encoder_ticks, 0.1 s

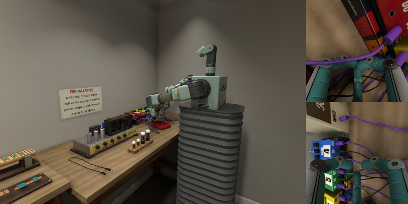R joints 100 45 -118 110 82 -92 -42, 570 -322 120, 46 -33 -82, -66 49 -57, 20, tips 0 -18 133, 16 9 132, -15 9 133. L joints 73 -4 -98 72 65 -88 -68, 606 -105 23, 58 -1 -82, 82 -2 58, 1, tips 0 8 129, 9 -2 133, -8 -2 134. Torso joints 423. Base. Camera -263 1154 482, 54 -83 -17, -84 -55 1
3189,2563,702,3303,2977,1001,1573,20,0,-18,133,16,9,132,-15,9,133,2880,1999,935,2871,2791,1044,1279,1,0,8,129,9,-2,133,-8,-2,134,423,0,0,2048

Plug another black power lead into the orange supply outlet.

3189,2563,702,3303,2977,1001,1572,20,0,-18,133,15,9,132,-15,8,132,2879,1997,935,2857,2790,1055,1266,0,0,0,125,-7,4,119,11,6,117,423,0,0,2048
